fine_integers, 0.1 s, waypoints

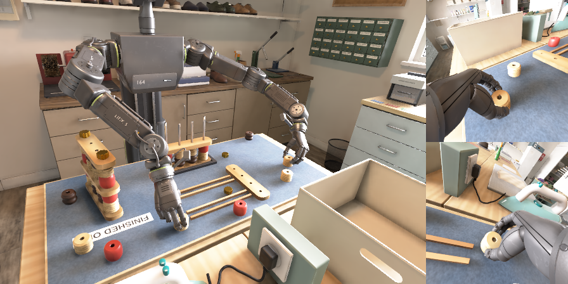R 702 -143 44, 8 24 -97, 95 -30 0, 34, tips 13 13 105, 20 60 105, 6 60 105, -8 34 55, -18 33 50. L 603 373 42, -4 -49 -87, -100 9 0, 33, tips 13 -14 105, 20 -59 105, 5 -60 105, -8 -34 55, -18 -33 50. Base. Camera 1161 -347 526, -75 48 -45, 51 86 5
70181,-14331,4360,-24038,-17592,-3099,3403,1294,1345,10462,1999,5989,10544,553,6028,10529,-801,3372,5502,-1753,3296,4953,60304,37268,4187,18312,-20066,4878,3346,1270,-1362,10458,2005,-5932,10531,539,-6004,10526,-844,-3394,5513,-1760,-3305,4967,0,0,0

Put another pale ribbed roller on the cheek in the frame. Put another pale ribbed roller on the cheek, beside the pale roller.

70160,-14240,5072,-24042,-17592,-3095,1606,1594,4645,9462,1799,4489,10144,453,4628,10029,-801,3372,5302,-1753,3296,4753,60340,37279,5053,18284,-20153,4867,1569,1570,-4662,9358,1805,-4632,10131,439,-4604,9926,-845,-3393,5226,-1760,-3305,4767,-31,-26,-1
